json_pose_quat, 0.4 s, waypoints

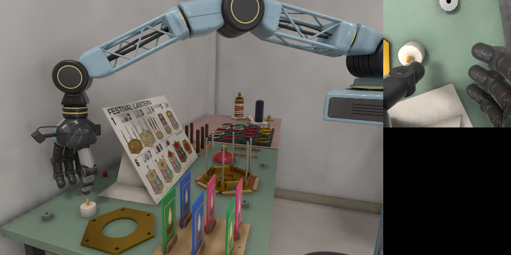R 694 684 71, 2 5 -100, 99 -14 1, 56, tips 0 -41 176, 30 38 178, 0 38 178, -30 39 178. Camera 88 1027 357, 55 -81 -21, -82 -57 0
{"arm": {"position": [0.694, 0.684, 0.071], "rotation": [0.013, -0.755, -0.655, -0.023], "gripper": 0.056, "thumb": [0.000, -0.041, 0.176], "index": [0.030, 0.038, 0.178], "middle": [0.000, 0.038, 0.178], "ring": [-0.030, 0.039, 0.178]}}

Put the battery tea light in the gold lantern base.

{"arm": {"position": [0.675, 0.689, 0.079], "rotation": [0.000, -0.585, -0.811, -0.006], "ring": [-0.030, 0.038, 0.178]}}
